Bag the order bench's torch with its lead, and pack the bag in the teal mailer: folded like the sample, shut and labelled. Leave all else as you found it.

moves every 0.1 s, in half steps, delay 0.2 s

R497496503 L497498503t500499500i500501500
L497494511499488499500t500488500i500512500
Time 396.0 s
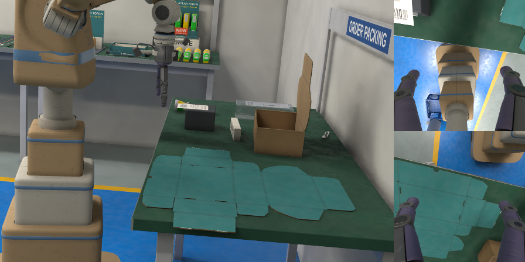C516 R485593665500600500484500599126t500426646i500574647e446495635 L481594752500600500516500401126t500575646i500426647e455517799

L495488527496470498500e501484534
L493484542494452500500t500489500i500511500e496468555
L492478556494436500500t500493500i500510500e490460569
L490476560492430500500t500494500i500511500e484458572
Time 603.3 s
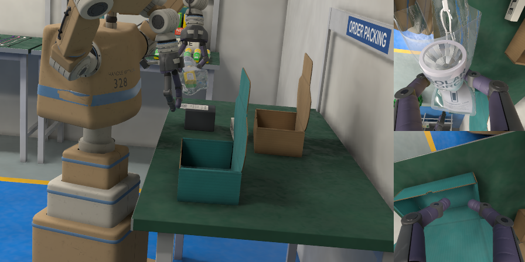C516 R496597664520598494528500596028t500477646i500521646e438525637 L507585741504597476599500514031t500509645i500461646e498516815

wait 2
B501498500
B501497500
B501496500
B501495500
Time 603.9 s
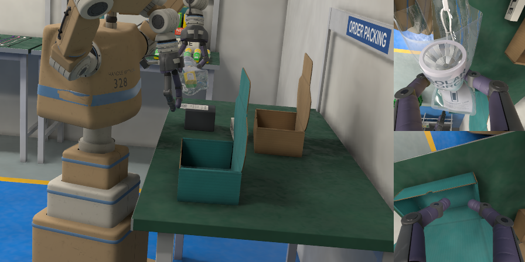C516 R496597663520598494528500596028t500477646i500521646e438525636 L507585740504597476599500514031t500509645i500461646e499516814

L497496503 B502494500
B502493500
B502492500
B502492500
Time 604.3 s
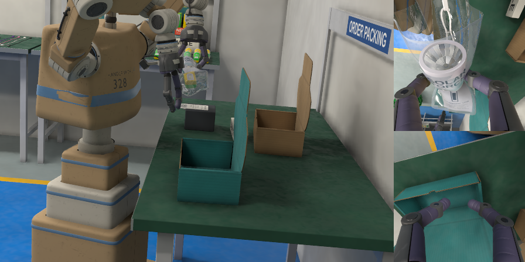C516 R496597661520598494528500596028t500477646i500521646e438525634 L507585738504597476599500514031t500509645i500461646e498516812

B502491500
B503490500
B503490500
B503490500
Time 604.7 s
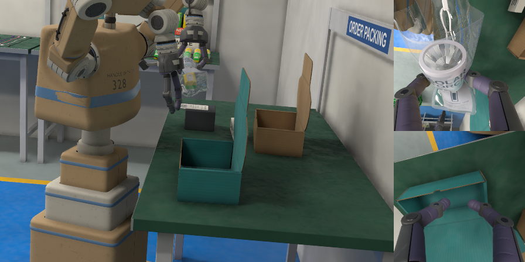C516 R496597657520598494528500596028t500477646i500521646e438525630 L507585734504597476599500514031t500509645i500461646e498516808

B503490500
B503490500
B503490500
B503490500
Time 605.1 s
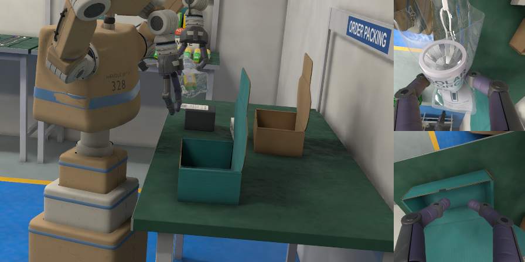C516 R496597652520598494528500596028t500477646i500521646e438525626 L507585729504597476599500514031t500509645i500461646e498516804

B502490500
B502490500
B502491500
B503492500
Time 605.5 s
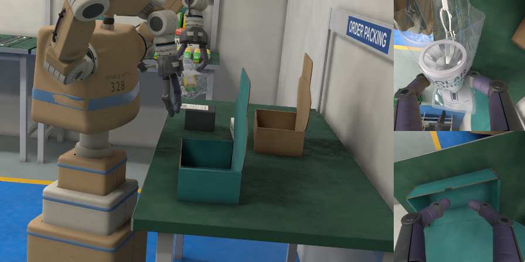C516 R496597648520598494528500596028t500477646i500521646e437525621 L507585725504597476599500514031t500509645i500461646e498516799

B502492500
B502493500
B502494500
B502495500
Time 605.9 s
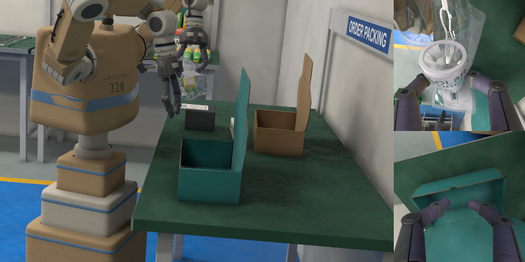C516 R496597644520598494528500596028t500477646i500521646e437525618 L507585721504597476599500515031t500509645i500462646e498516796

B501496500
B500497500
B500497500
hold
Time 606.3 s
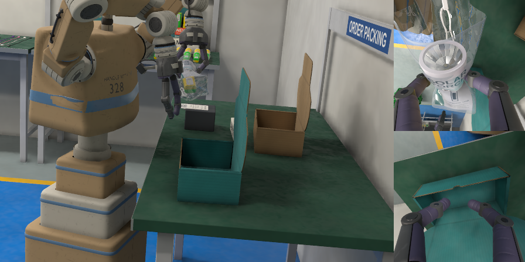C516 R496597642520598494528500596028t500477646i500521646e437525615 L507585719504597476599500514031t500509645i500462646e498516793

hold
B501499500
hold
B501497500
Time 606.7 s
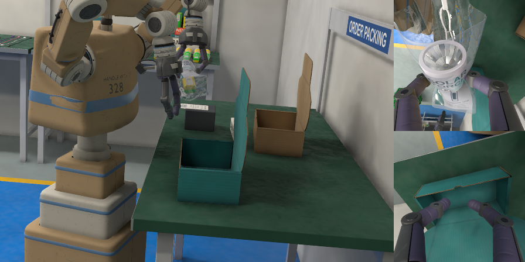C516 R496597641520598494528500596028t500477646i500521646e437525614 L506585718504597476599500514031t500509645i500462646e498516792

B501496500
B501495500
B502494500
B502493500
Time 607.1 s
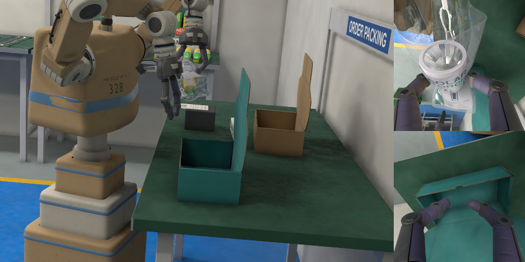C516 R496597640520598494528500596028t500477646i500521646e437525613 L506585717504597476599500514031t500509645i500462646e498516791

B502492500
B502492500
B503491500
B503491500
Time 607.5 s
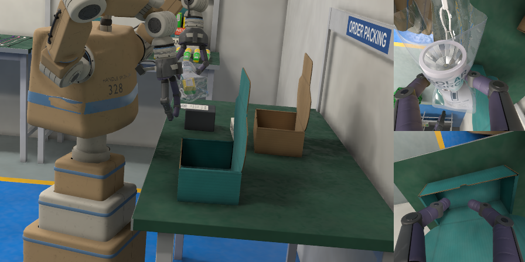C516 R496597637520598494528500596028t500477646i500521646e437525610 L506585714504597476599500514031t500509645i500462646e498516788

B502490500
B502490500
B503489500
B503489500
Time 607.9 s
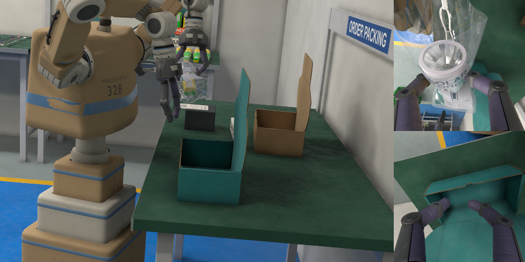C516 R495597632520598494528500596028t500477646i500521646e437525606 L506585709504597476599500514031t500509645i500462646e498516784

B503490500
B503490500
B503490500
B502491500
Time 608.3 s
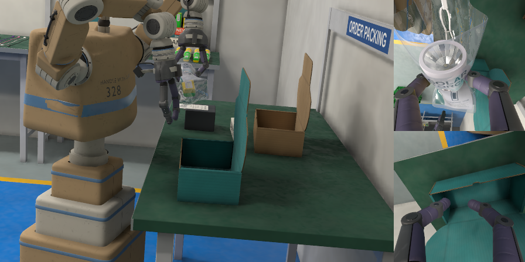C516 R495597628520598494528500596028t500477646i500521646e437525601 L506585705504597476599500514031t500509645i500462646e498516779

B502491500
B503491500
B503492500
B502493500
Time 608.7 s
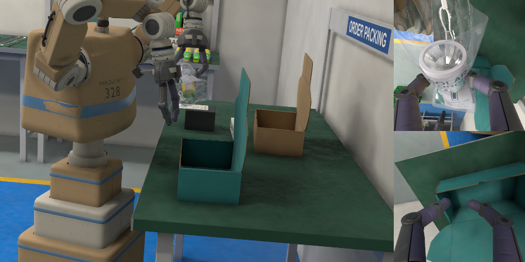C516 R495597624520598494528500596028t500477646i500521646e437525597 L506585700504597476599500514031t500509645i500462646e497516775

B501494500
B501495500
B501495500
B501496500
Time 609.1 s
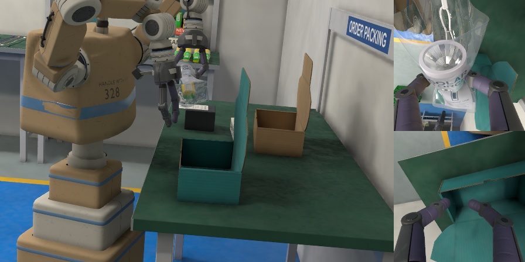C516 R495597620520598494528500596028t500477646i500521646e437525594 L506585697504597476599500514031t500509645i500462646e497516772

hold
B501499500
hold
hold
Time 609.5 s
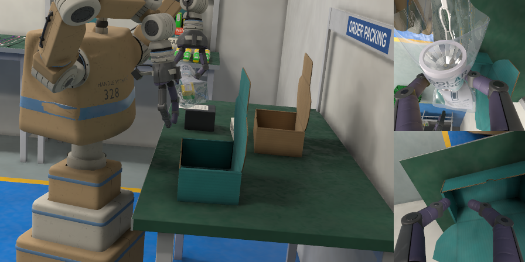C516 R495598619520598494528500596028t500477646i500521646e437525592 L506585696504597476599500514031t500509645i500462646e497516770

B500498500
B501497500
B501496500
B501495500
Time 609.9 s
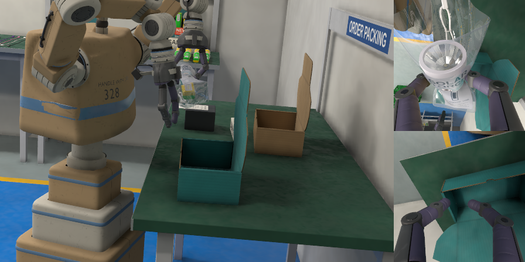C516 R495597619520598494528500596028t500477646i500521646e437525592 L506585696504597476599500514031t500509645i500462646e497516770

B501494500
B502494500
B502493500
B502492500
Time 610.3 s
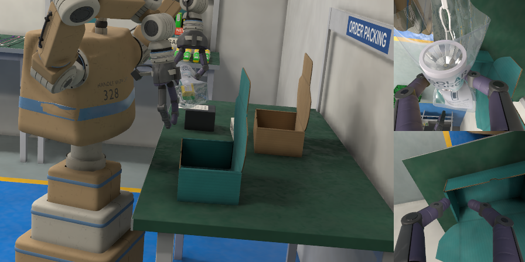C516 R495597616520598494528500596028t500477646i500521646e437525590 L506585693504597476599500514031t500509645i500462646e497516768

B502491500
B503491500
B503491500
B503490500
